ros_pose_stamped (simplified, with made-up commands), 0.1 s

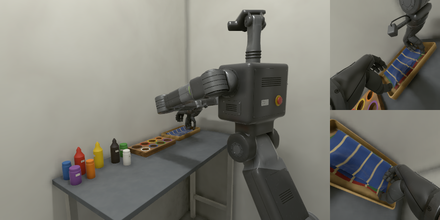R 682 -213 40, -11 -3 -99, 96 27 -11, 42, tips 15 18 124, 21 75 125, 4 75 125, -13 76 122, -28 78 109. L 566 -48 129, 34 -2 -94, -94 5 -34, 50, tips 15 -15 124, 21 -79 125, 4 -79 125, -13 -80 122, -28 -82 110. Base. Camera -572 827 448, 84 -53 -16, -54 -84 -3
right_pose: {position: {x: 0.6817, y: -0.2129, z: 0.0405}, orientation: {x: -0.602, y: -0.796, z: 0.045, w: 0.035}}
right_gripper: {position: 0.0418}
right_thumb: {thumb_x: 0.0148, thumb_y: 0.0184, thumb_z: 0.1242}
right_index: {index_x: 0.0211, index_y: 0.0754, index_z: 0.1251}
right_middle: {middle_x: 0.0040, middle_y: 0.0751, middle_z: 0.1253}
right_ring: {ring_x: -0.0129, ring_y: 0.0763, ring_z: 0.1218}
right_little: {little_x: -0.0277, little_y: 0.0776, little_z: 0.1093}
left_pose: {position: {x: 0.5656, y: -0.0480, z: 0.1293}, orientation: {x: -0.676, y: 0.716, z: -0.125, w: 0.119}}
left_gripper: {position: 0.0496}
left_thumb: {thumb_x: 0.0145, thumb_y: -0.0146, thumb_z: 0.1242}
left_index: {index_x: 0.0212, index_y: -0.0790, index_z: 0.1251}
left_middle: {middle_x: 0.0040, middle_y: -0.0794, middle_z: 0.1252}
left_ring: {ring_x: -0.0127, ring_y: -0.0797, ring_z: 0.1216}
left_little: {little_x: -0.0275, little_y: -0.0820, little_z: 0.1096}
base: {forward: 0.0000, left: 0.0000, turn_left: 0.000}

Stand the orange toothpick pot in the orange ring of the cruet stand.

right_pose: {position: {x: 0.6814, y: -0.2132, z: 0.0599}, orientation: {x: -0.602, y: -0.797, z: 0.030, w: 0.025}}
right_gripper: {position: 0.0461}
right_thumb: {thumb_x: 0.0148, thumb_y: 0.0158, thumb_z: 0.1242}
right_index: {index_x: 0.0211, index_y: 0.0773, index_z: 0.1251}
right_middle: {middle_x: 0.0040, middle_y: 0.0770, middle_z: 0.1253}
right_ring: {ring_x: -0.0129, ring_y: 0.0773, ring_z: 0.1218}
right_little: {little_x: -0.0277, little_y: 0.0795, little_z: 0.1093}
left_pose: {position: {x: 0.5654, y: -0.0481, z: 0.1294}, orientation: {x: -0.676, y: 0.716, z: -0.125, w: 0.119}}
left_gripper: {position: 0.0499}
left_thumb: {thumb_x: 0.0147, thumb_y: -0.0143, thumb_z: 0.1242}
left_index: {index_x: 0.0212, index_y: -0.0792, index_z: 0.1251}
left_middle: {middle_x: 0.0040, middle_y: -0.0795, middle_z: 0.1251}
left_ring: {ring_x: -0.0126, ring_y: -0.0799, ring_z: 0.1216}
left_little: {little_x: -0.0275, little_y: -0.0822, little_z: 0.1095}
base: {forward: 0.0000, left: 0.0001, turn_left: 0.000}
